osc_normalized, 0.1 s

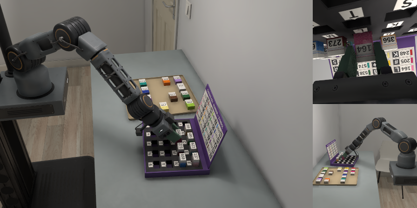R 609 -353 72, 68 -7 -73, 10 99 0, 33. Base. Camera 383 -1138 804, 15 79 -59, 98 -18 2

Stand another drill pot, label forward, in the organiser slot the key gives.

[0.002, 0.000, -0.014, 0.000, 0.000, 0.000, 0.38, 0.000, 0.000, 0.000]
